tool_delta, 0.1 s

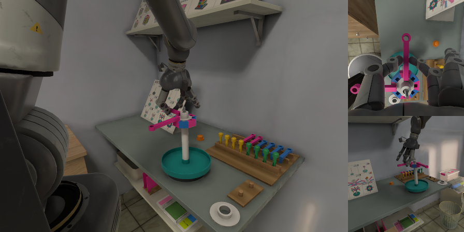R -16 207 688, -13 93 35, 83 -9 55, 13, tips 0 -19 175, 30 104 173, 0 17 177, -30 108 170. Base. Camera 444, -1 33 94, 100 4 0

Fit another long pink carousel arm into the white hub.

R505503489500499498501t500499499i500501499m500500499r500501500 B500500500
